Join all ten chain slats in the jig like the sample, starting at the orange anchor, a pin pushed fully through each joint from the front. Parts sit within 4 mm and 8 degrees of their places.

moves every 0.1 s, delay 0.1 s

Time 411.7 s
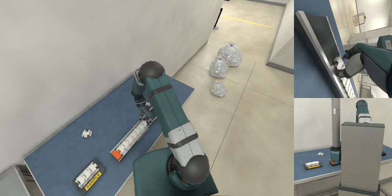C552 R492702347473587460586503449025t515519624i515573625m506545562e500579336

R499483500500498502500
R493478499502489510500m500499503
R486478498504480519500i500502500m500498507
R478482497505472523500m500499508
R471486496505468523500m500499507
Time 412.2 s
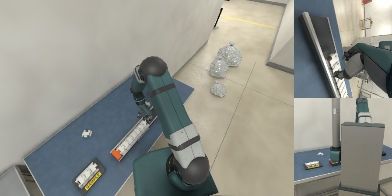C552 R487693346465583457592522467032t515514624i515579625m506543567e501567328

R466489496506466522500m500500505
R464491497506465520500
R462493497506464519500
R461494497506464518500m500500501
R461495496506464516500
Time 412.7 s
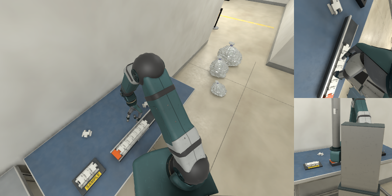C552 R468688343468575442578556529032t515514624i515579625m506543574e495560318

R460496496507463516500
R459497496507463515500
R459498496508463514500
R458499496509463513500
R457499495509463512500
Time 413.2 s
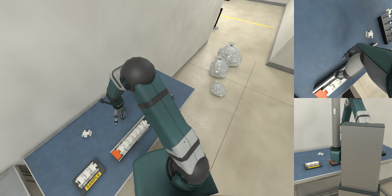C552 R446686340491577436524564573032t515514624i515579625m506543574e488560310

R456500493510462511500
R456501492511463511500
R456502492512463511500
R456503492513463510500
R456504491514463509500
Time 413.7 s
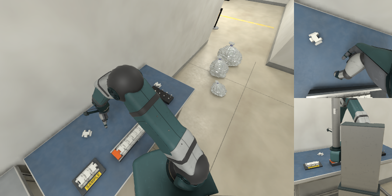C552 R424687337514588455457546577032t515514624i515579625m506543574e480563305

R457506490516464509500
R459508489517464509500
R459510489519465509500
R461513489520466508500
R464516490521467507500
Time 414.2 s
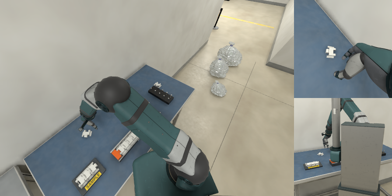C552 R404690334518598492413520546032t515514624i515579625m506543574e473567300

R470519491521470507500
R478522492521474507500
R486522494517480505500
R494518496512487503500
R498511498507493502500
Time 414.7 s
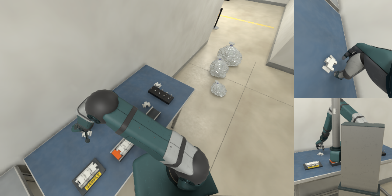C552 R389701332500594535400501498032t515514624i515579625m506543574e464578297

hold
hold
hold
hold
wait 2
R500508499498502500500
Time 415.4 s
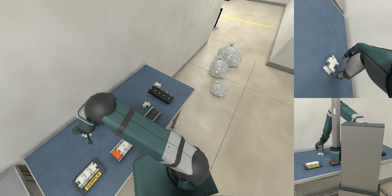C552 R389702331498592539400500494032t515514624i515579625m506543574e463579297

R499516499497503500500
R499519499498502500500
R500516499499501500500
R501509499
R500502500
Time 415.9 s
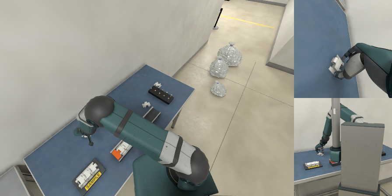C552 R389709331499593536400500497032t515514624i515579625m506543574e461584298

hold
hold
Rt500505500i500495500
hold
Rt500505500i500495500
Rt500504500i500495500
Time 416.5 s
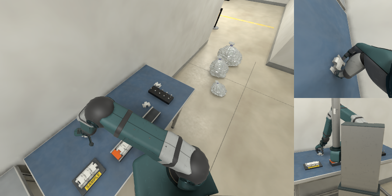C552 R389710331499593536400500497024t515519624i515574625m506543574e461585298

Rt500504500i500495500
Rt501500500i500499500
Rt500501500i500498500m500500499
R500502500t500503500i500496500m500500498
R500503500m500500497
R501503500
Ri501497499
hold
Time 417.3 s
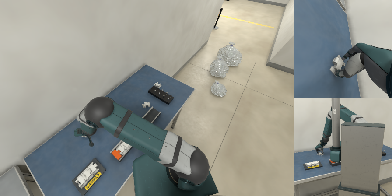C552 R388710331499593536400500497024t514519625i515573625m506543571e460585298

hold
R501496500t501505499i501495499
R501488500498502500500t501509499i501491499m500500498
R504475503492509499500m500500497
R511466506485517496500m500500497
R521464510480525495500t501509498i501491498m500500497
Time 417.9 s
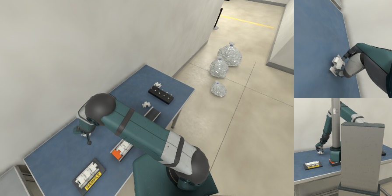C552 R391701332505597525400503509023t515520625i515572626m506543568e464577298

R531469514478532494500t501510498i501490498m500500497
R538475516478535493500
R543480517479537493500m500500497
R545484518480538493500
R547488518482538493500
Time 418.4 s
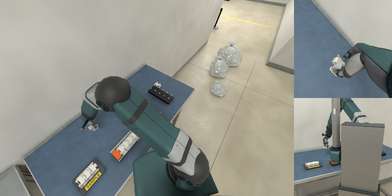C552 R411689337516596479425526561023t515520624i515572625m506543564e476565302

R549491517483539492500m500502499
R550493517484540492500
R551495516485540492500
R551496515487539491500
R551498514487539491500
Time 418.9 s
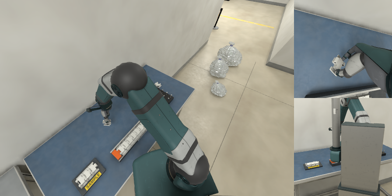C552 R435685344500585447486553584023t515520624i515572625m506545563e487559309

R551499514488540490500
R550501512489540490500
R550501511490540489500
R549502509490540488500
R548503508491540487500
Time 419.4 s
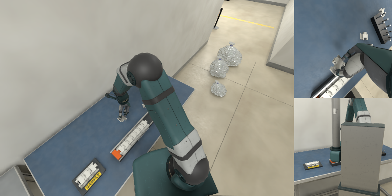C552 R461684350472576441552563557023t515520624i515572625m506545563e497558316

R545504507491540486500
R544505507491540485500
R543506506492539484500
R541508505492538483500
R539510504491537482500
